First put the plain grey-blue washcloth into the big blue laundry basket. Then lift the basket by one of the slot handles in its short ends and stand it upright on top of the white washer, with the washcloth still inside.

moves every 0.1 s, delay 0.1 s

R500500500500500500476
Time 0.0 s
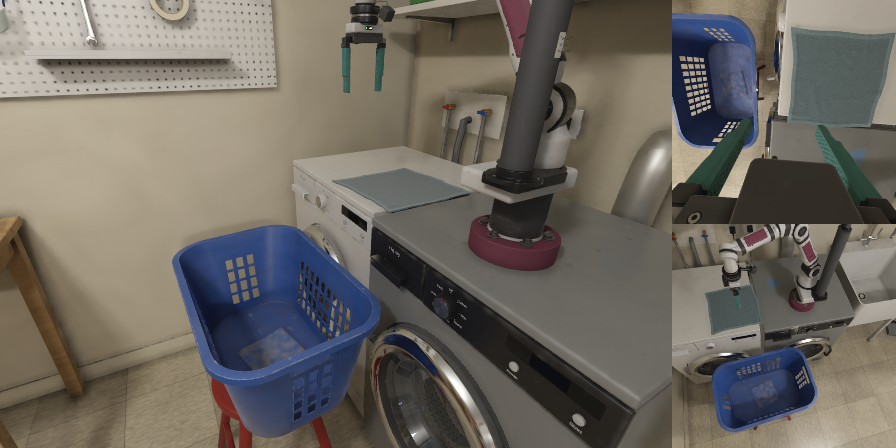C526 R516521483500600500589500545080

R504505503
R510514508
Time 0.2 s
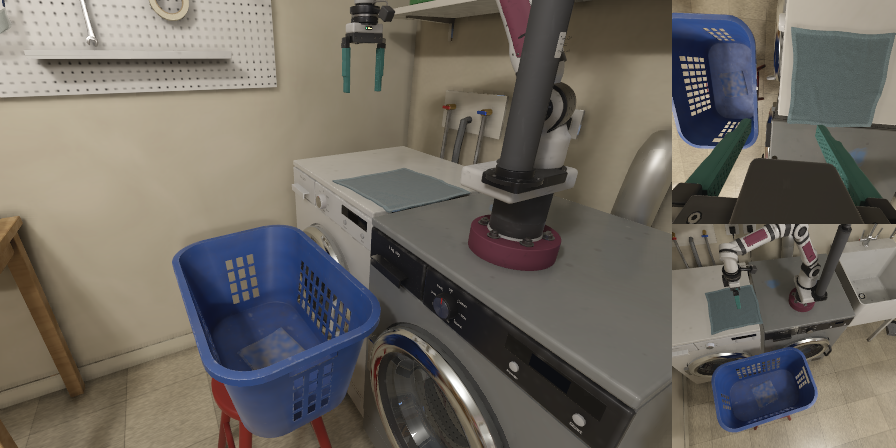C526 R517521483500600500589500545079

R516524514
R520531518
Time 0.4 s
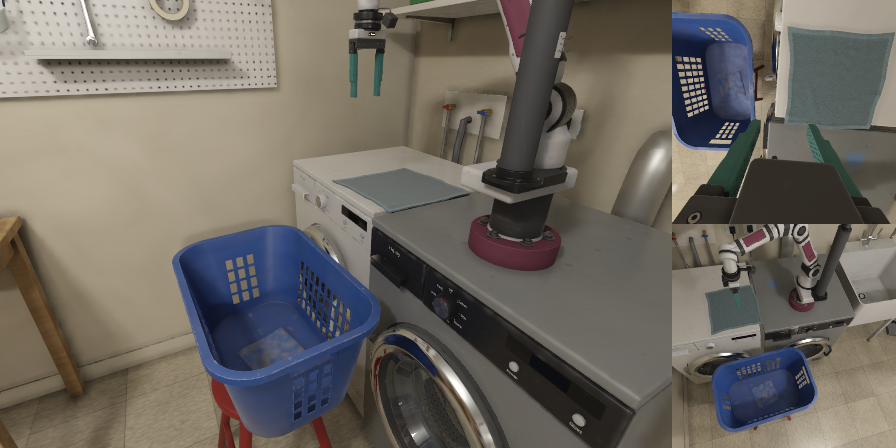C526 R519525485500600500589500545056

R523535520
R524536521
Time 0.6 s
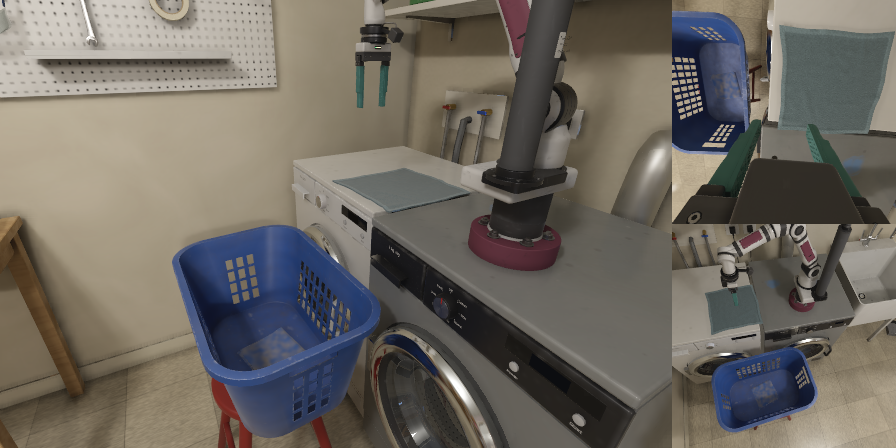C526 R525535491500600499589500545056

R525537521
R525537521
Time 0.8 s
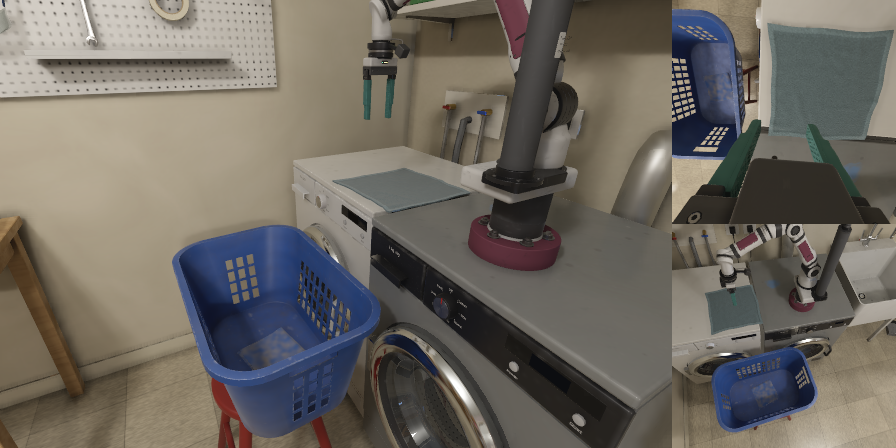C526 R529541494500600499589501545056

R525537521
R525537522
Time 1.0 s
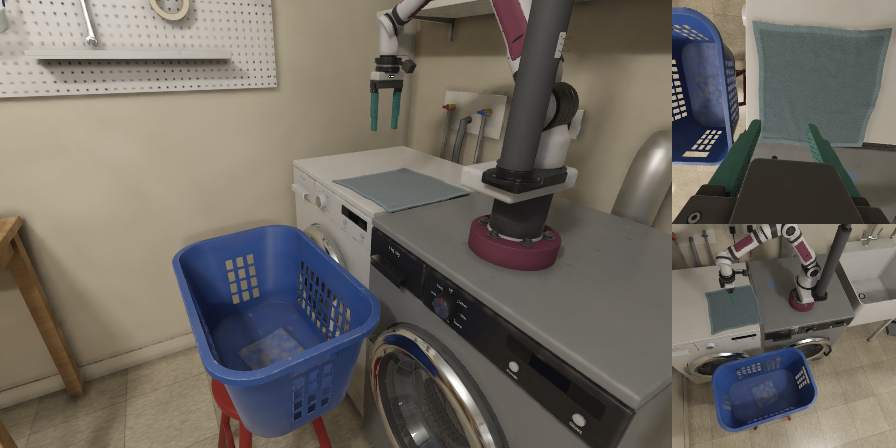C526 R535549499500600499589501545056

R524536521
R523534520
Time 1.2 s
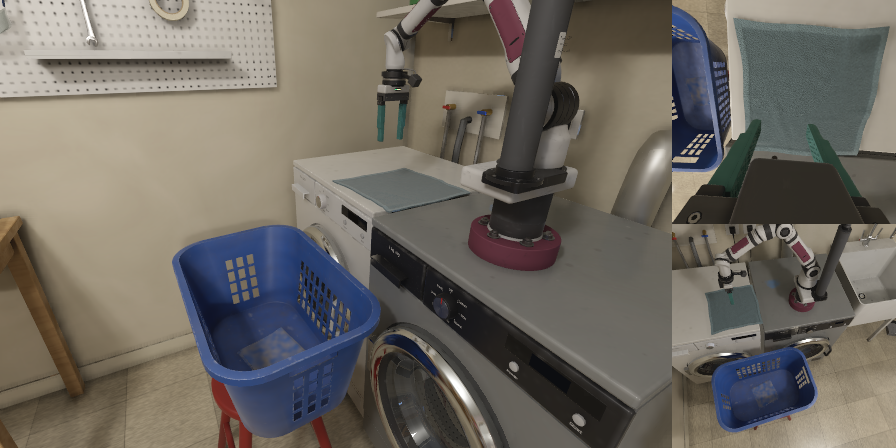C526 R540557503500600499589501545056

R520529517
R514522513
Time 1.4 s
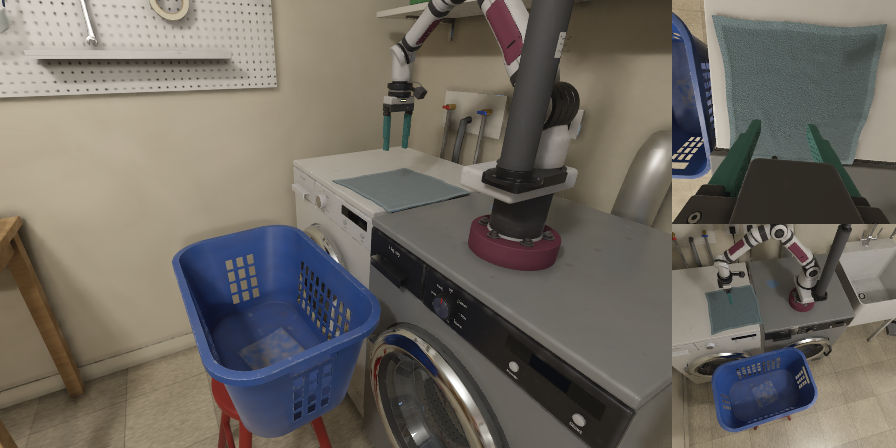C526 R545565508500600499589501545056

R508513508
hold
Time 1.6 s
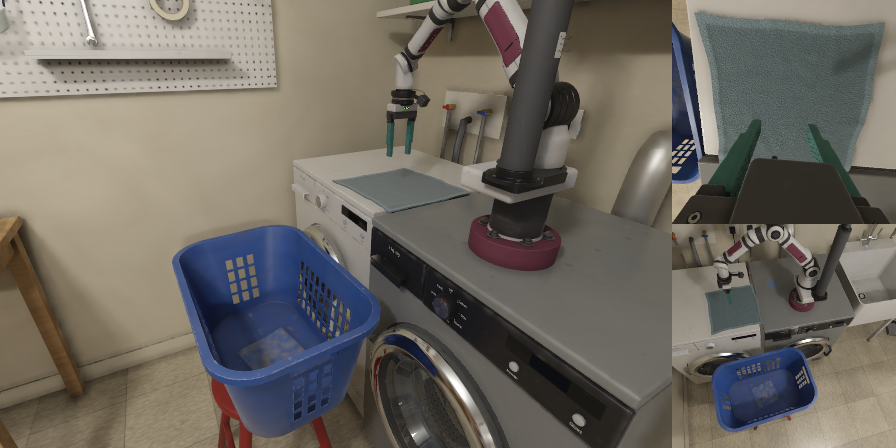C526 R548569510500600499589501545056

R501500501
hold
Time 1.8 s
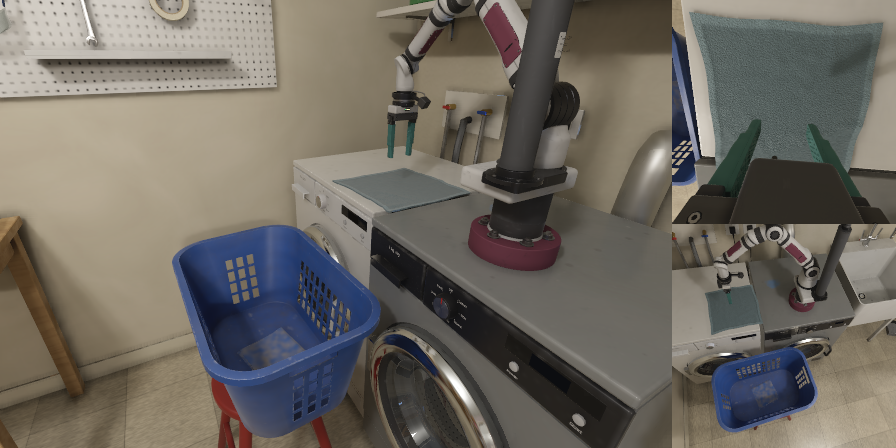C526 R548569510500600500589500545056

hold
R500508500
R500521500
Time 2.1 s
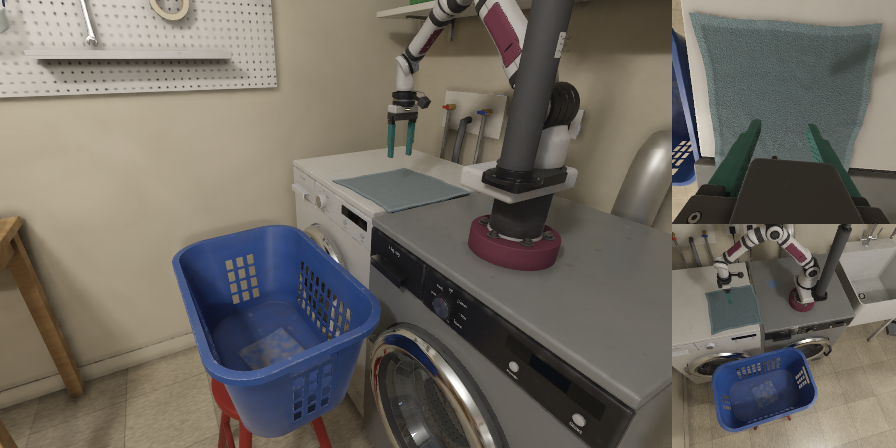C526 R548569511500600500589500545056

R500531500
R500537500
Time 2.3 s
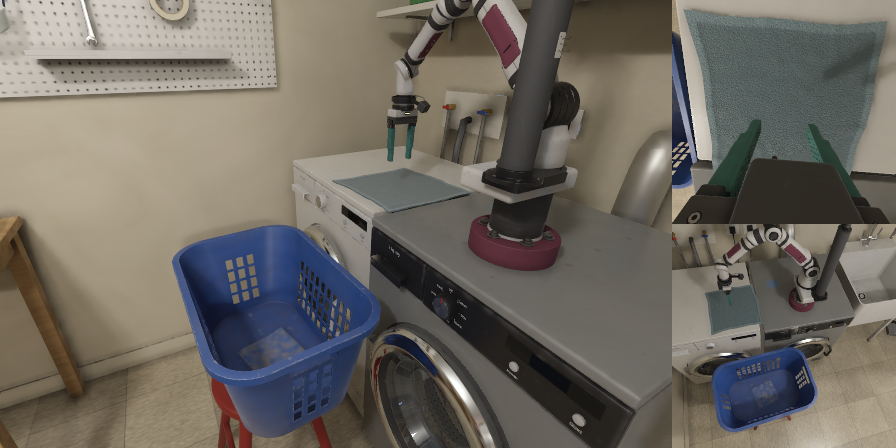C526 R548574511500600500589500545056

R500534500
R500527500
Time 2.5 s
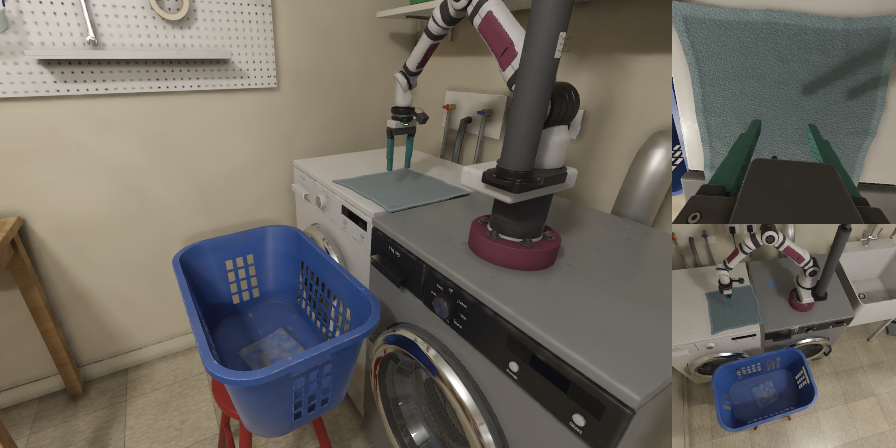C526 R548584511500600499589500545056

R500520500
R500517500
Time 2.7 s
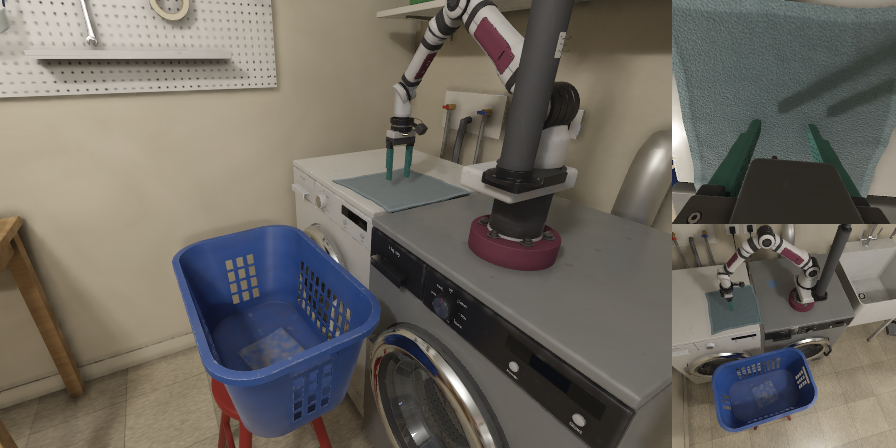C526 R548588511500600500589500545056

R500512500
R500505500
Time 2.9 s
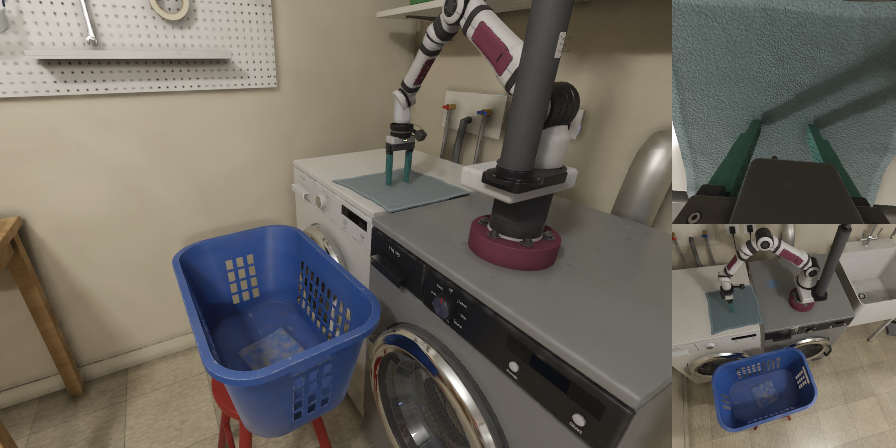C526 R548592511500600500589500545056

hold
R500501500500500500460
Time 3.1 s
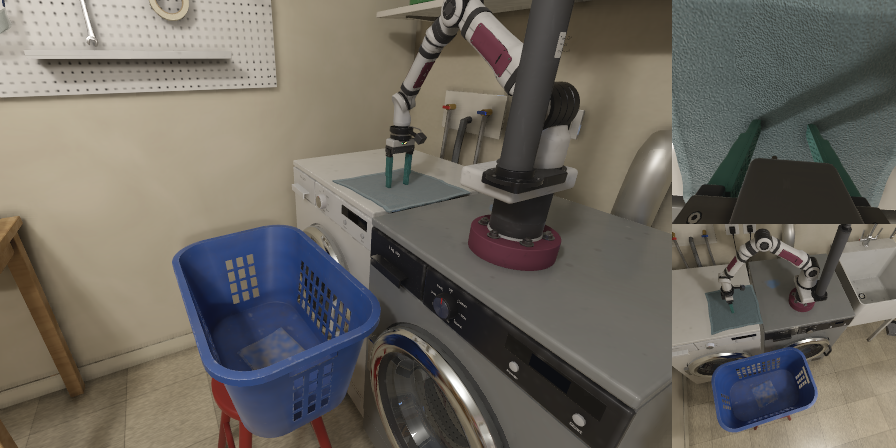C526 R548593511500600500589500545056

R500501500500500500490
R500501500500500500490
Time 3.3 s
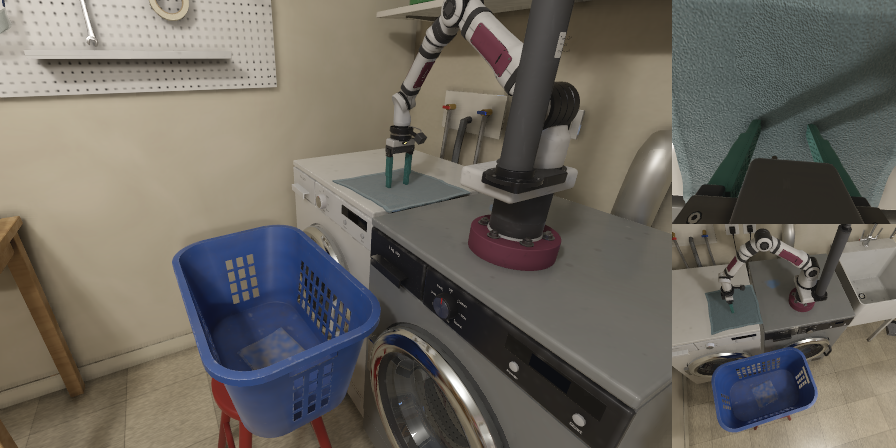C526 R548593511500600500589500545056

R500501499500500500490
R500501499500500500490
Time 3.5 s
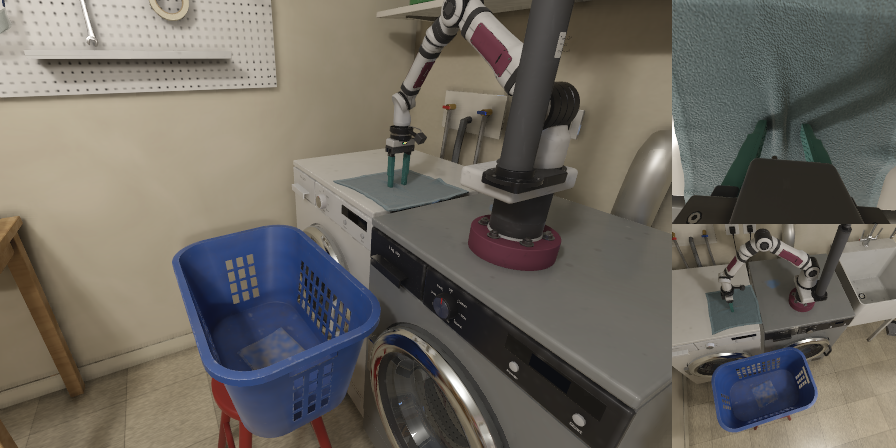C526 R548593511500600500589500545046

R500501500500500500490
R500501500500500500490
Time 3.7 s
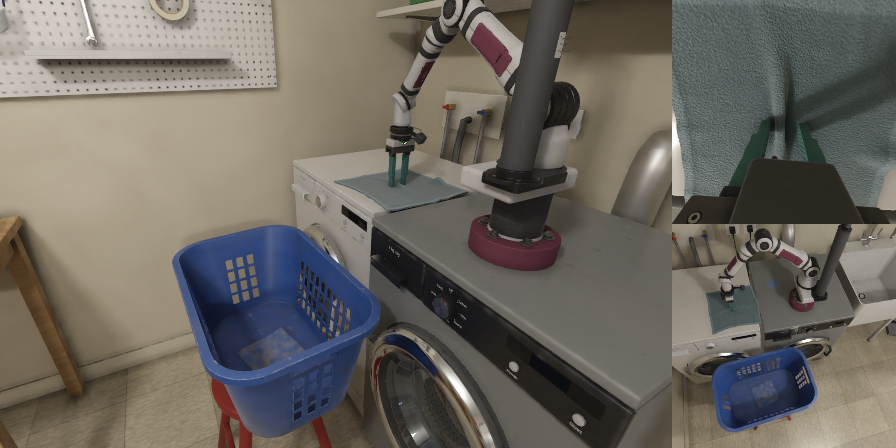C526 R548593511500600500589500545034

R500501499500500500490
R500501499500500500490
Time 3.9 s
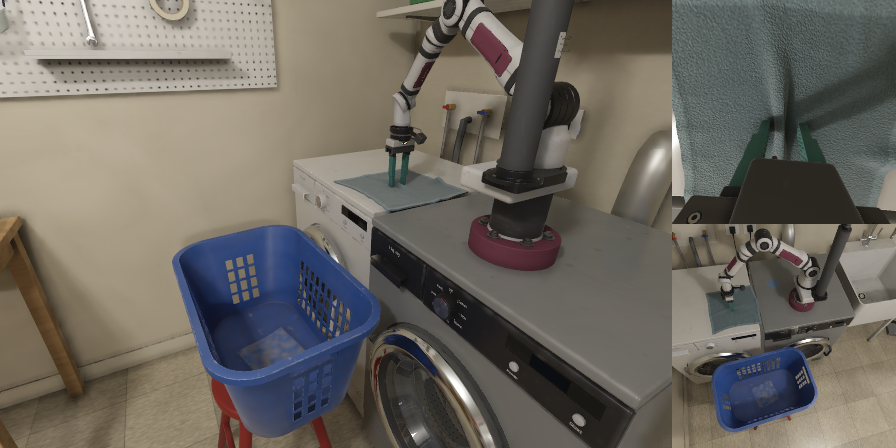C526 R548593511500600500589500545026

R500501499500500500490
R500501500500500500490
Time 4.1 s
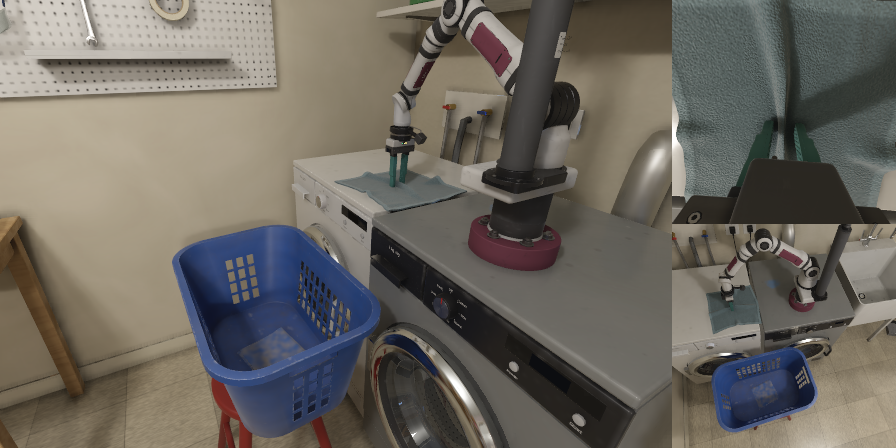C526 R548593511500600500589500545026

R500501500500500500492
R500501500500500500492
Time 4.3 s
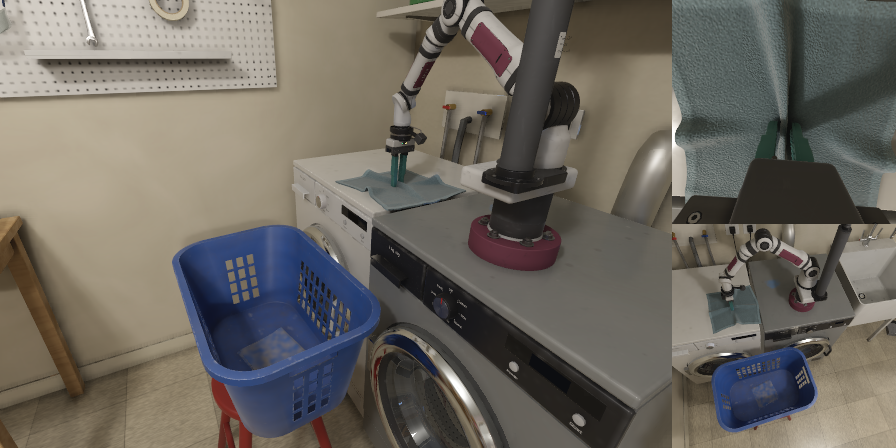C526 R548593511500600500589500545016

R500501500500500500492
hold
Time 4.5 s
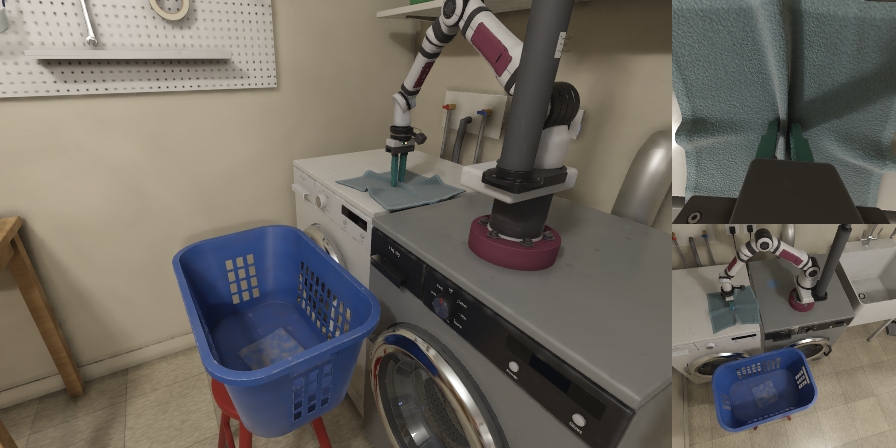C526 R548593511500600500589500545009

R500501500500500500495
hold
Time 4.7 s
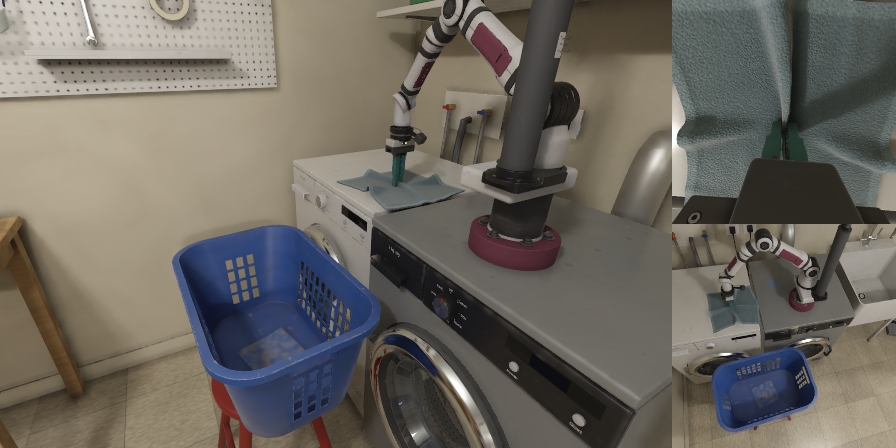C526 R548593511500600501589500545007

hold
hold
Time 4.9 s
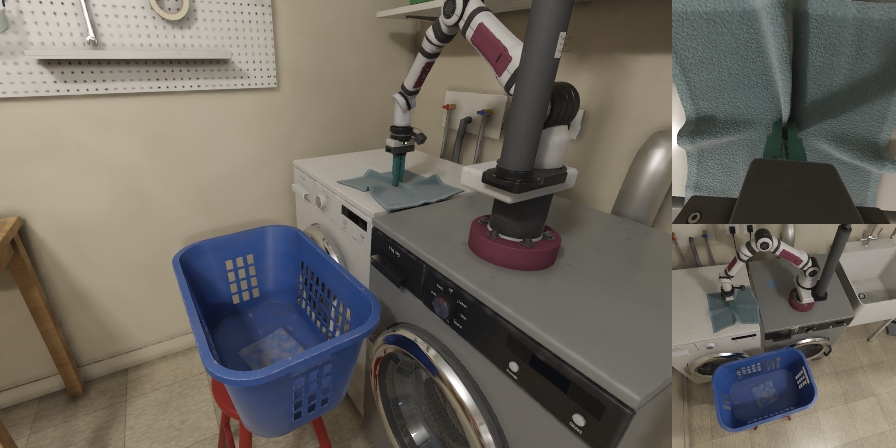C526 R548593511500600501589500545004

hold
R500488500
R500473499
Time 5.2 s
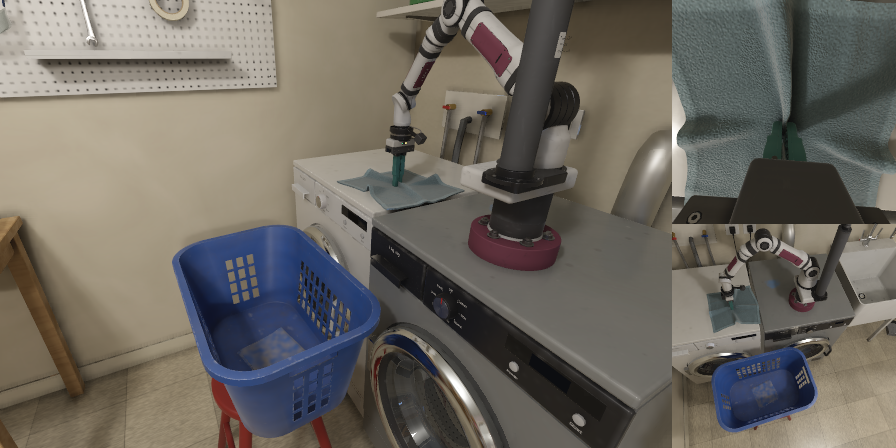C526 R548592511500600501589500545004

R500460499499499500500
R498452498499498500500
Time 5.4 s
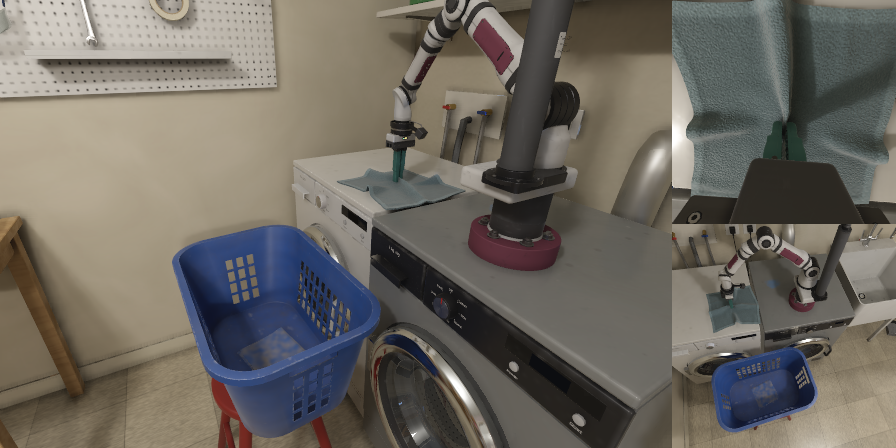C526 R548587511500600501589500545004

R495449494499495501500
R493449490498492502500
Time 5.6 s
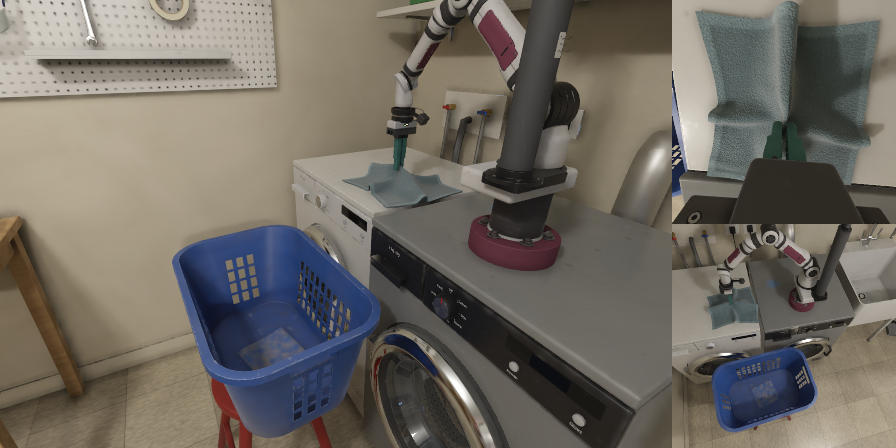C526 R548577510500600501589500546004

R490449486497489503500
R487451482497486504500
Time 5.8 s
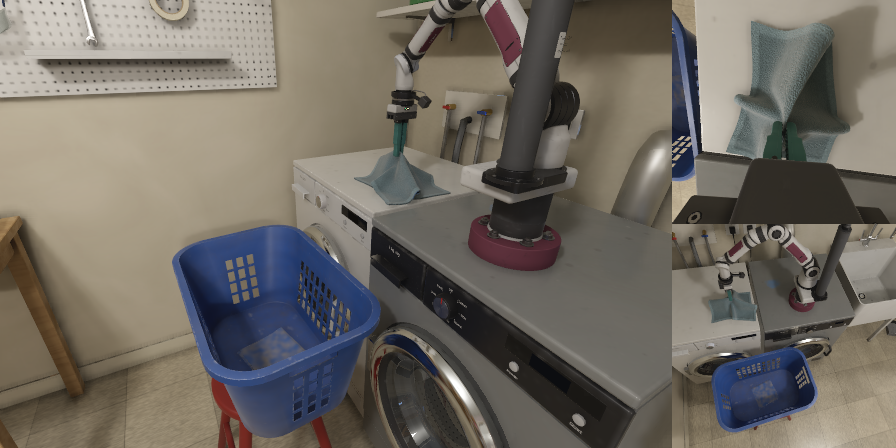C526 R546563507498600500585502553004

R484454478497484505500
R481458474497483505500
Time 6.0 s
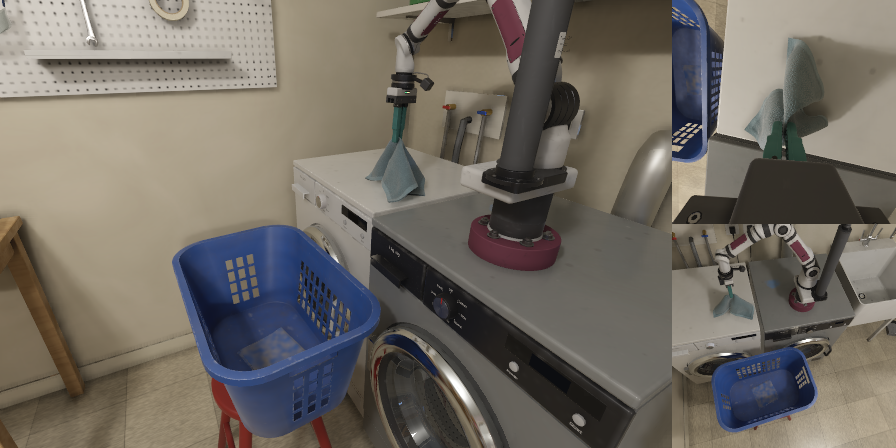C526 R544555504496600498580505560004

R477464468497483505500
R473472462497483505500
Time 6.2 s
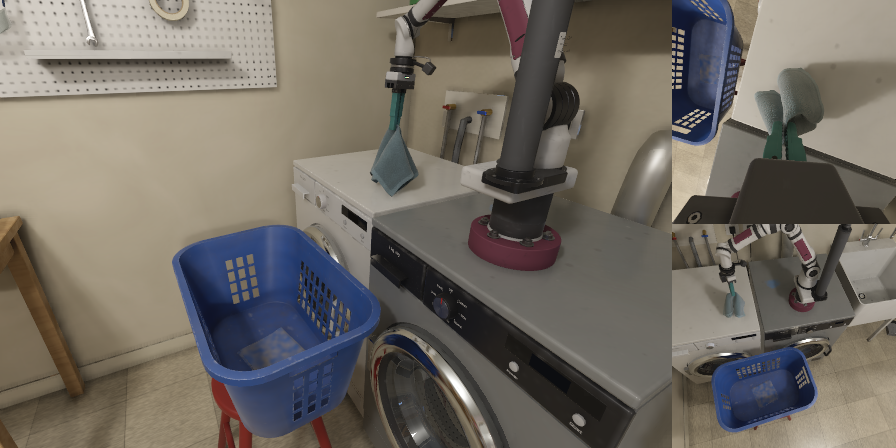C526 R539543497492600496570509571004

R471481458497484505500
R470487457497485505500
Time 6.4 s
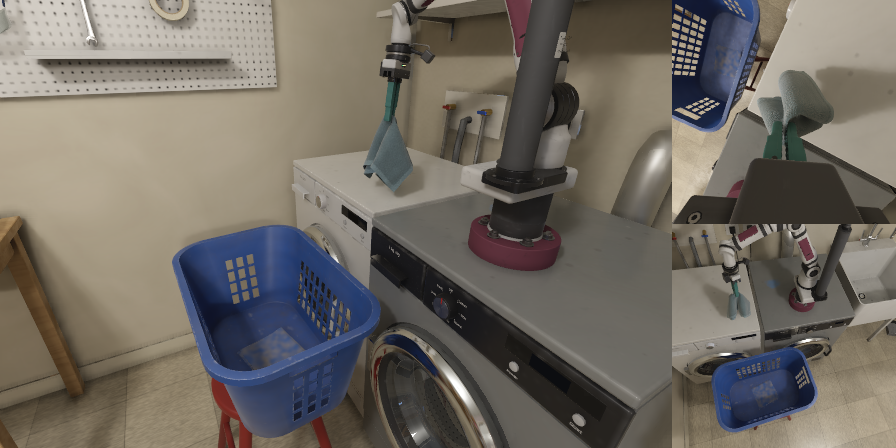C526 R534539491490599494563511577004

R469493456497485505500
R468497455497486504500
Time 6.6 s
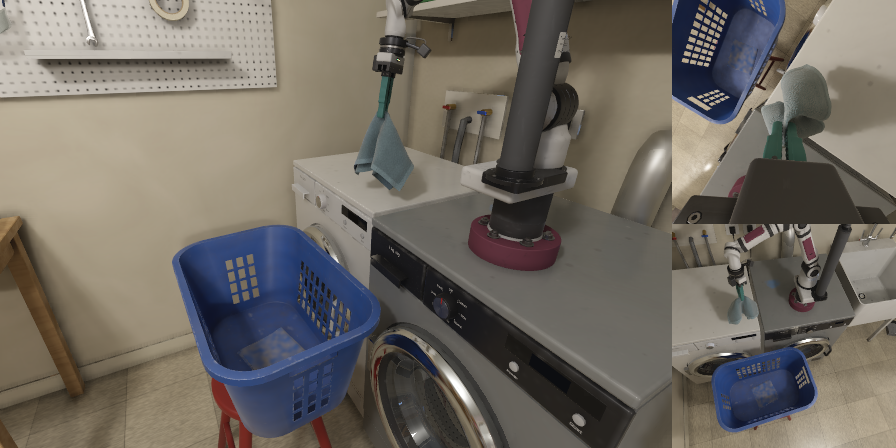C526 R528536481488599491554514583004

R469501455497487504500
R469505455497487505500
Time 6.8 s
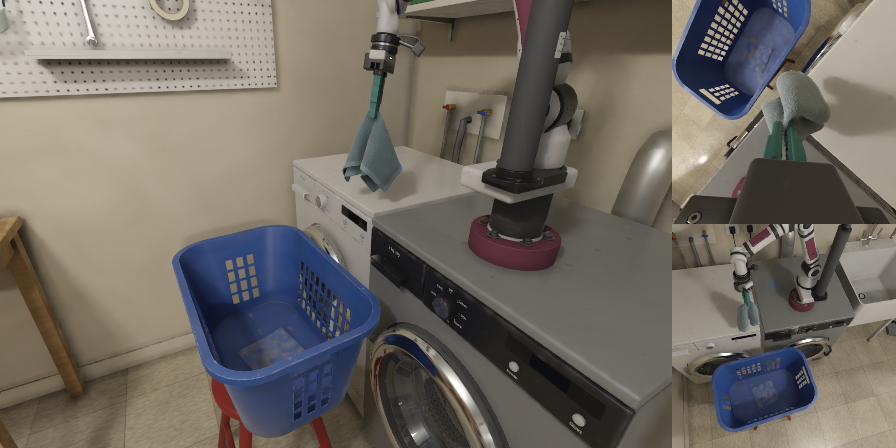C526 R521536472486598489544516588004

R469509455497487505500
R469512456498488504500
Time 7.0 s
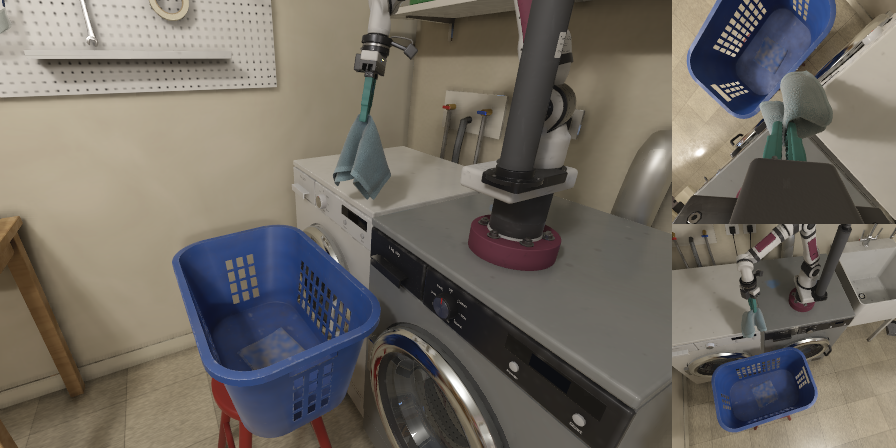C526 R515537462485598486535519592004

R470515457498488504500
R471518458497488504500
